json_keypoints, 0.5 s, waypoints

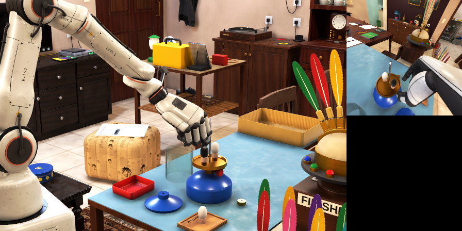R 656 -4 987, 34 15 -93, 41 -91 0, 23, tips 21 35 177, 22 98 178, 9 62 105, -14 57 94, -30 56 85. Camera -313 -1223 1549, 56 77 -29, 81 -59 0
{"arm": {"points": [615.8, -21.9, 1098.3, 647.2, 15.8, 986.7, 665.1, -23.8, 986.7], "thumb": [21.2, 34.9, 176.6], "index": [21.6, 97.8, 178.4], "middle": [9.0, 61.6, 105.4], "ring": [-13.9, 57.0, 94.2], "little": [-30.4, 55.9, 84.9]}}

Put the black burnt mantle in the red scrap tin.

{"arm": {"points": [650.5, -21.5, 1051.6, 681.8, 16.4, 939.9, 699.7, -23.5, 940.0], "thumb": [20.8, 34.6, 176.4], "index": [21.2, 98.3, 178.4], "middle": [8.9, 61.5, 105.5], "little": [-29.7, 55.9, 84.6]}}
